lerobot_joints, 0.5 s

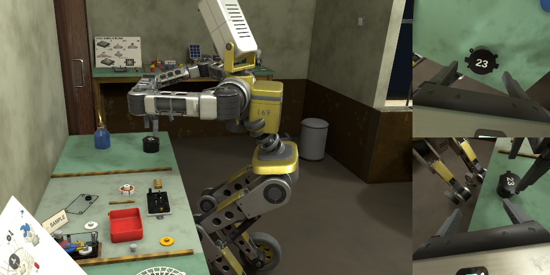R joints 93 47 -109 74 142 -90 57, 425 -208 103, -48 56 -67, 65 74 15, 94. L joints 87 3 -88 81 87 -92 119, 425 -60 101, 0 0 -100, 65 -76 0, 101. Torso joints 208. Base. Camera -141 1351 627, 20 -91 -35, -97 -23 2
{"right_j1.pos": 92.5, "right_j2.pos": 47.2, "right_j3.pos": -108.8, "right_j4.pos": 74.2, "right_j5.pos": 142.2, "right_j6.pos": -89.8, "right_j7.pos": 56.6, "right_grip.pos": 85, "left_j1.pos": 87.0, "left_j2.pos": 2.9, "left_j3.pos": -87.5, "left_j4.pos": 81.4, "left_j5.pos": 86.9, "left_j6.pos": -91.9, "left_j7.pos": 119.2, "left_grip.pos": 92, "t1.pos": 207.7, "forward.pos": 0.0, "left.pos": 0.0, "turn_left.pos": 0.0}

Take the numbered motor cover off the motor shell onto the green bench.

{"right_j1.pos": 75.3, "right_j2.pos": 39.1, "right_j3.pos": -94.1, "right_j4.pos": 59.5, "right_j5.pos": 148.5, "right_j6.pos": -91.3, "right_j7.pos": 65.9, "right_grip.pos": 85, "left_j1.pos": 85.9, "left_j2.pos": 2.9, "left_j3.pos": -88.4, "left_j4.pos": 81.6, "left_j5.pos": 85.4, "left_j6.pos": -90.8, "left_j7.pos": 119.5, "left_grip.pos": 92, "t1.pos": 207.5, "forward.pos": -0.2, "left.pos": 0.0, "turn_left.pos": 0.0}
